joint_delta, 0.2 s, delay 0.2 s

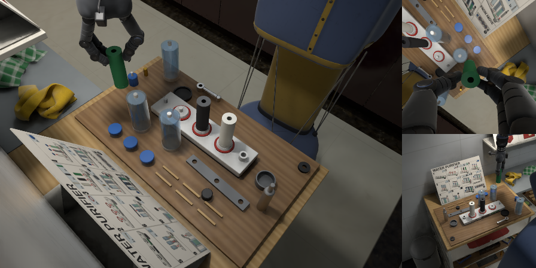R joints 137 39 -127 109 -74 30 -157, 719 -270 271, 2 0 -100, 65 -76 1, 27, tips 0 -25 176, 15 26 178, -15 25 178. Torso joints 574. Camera 1069 230 760, -48 -32 -82, -60 80 4

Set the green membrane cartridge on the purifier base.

R472472555605539480651485t500511496i500491498m500492498
